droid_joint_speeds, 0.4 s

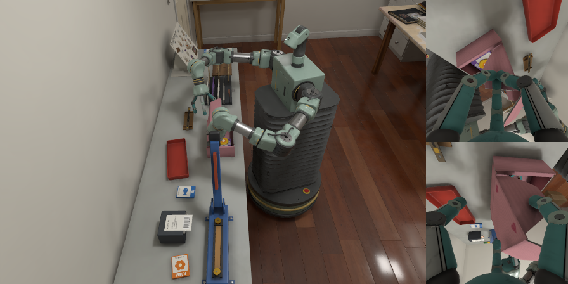R joints 95 24 -79 82 -101 96 69, 548 -14 180, -3 47 -88, -77 56 32, 120, tips 0 -67 147, 61 33 146, -59 33 146. L joints 91 48 -73 88 -101 103 -1, 545 205 182, 5 -51 -86, 98 -15 14, 0, tips 0 7 147, 7 -4 147, -6 -4 147. Torso joints 263. Base. Camera 747 1263 1175, -13 -71 -69, -97 24 -7

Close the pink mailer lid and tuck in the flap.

[0.00, 0.06, -0.08, 0.75, -0.48, -0.30, 0.58, 0.17, 0.000, 0.000, 0.000, -0.007, 0.000, 0.000, 0.000, 0.000, 0.000, -0.51, 0.41, 0.28, 0.70, 0.07, -0.77, -0.08, 1.00, 0.000, 0.000, 0.000, 0.000, 0.000, 0.000, 0.000, 0.000, 0.000, 0.000, 0.000, 0.000, 0.000]
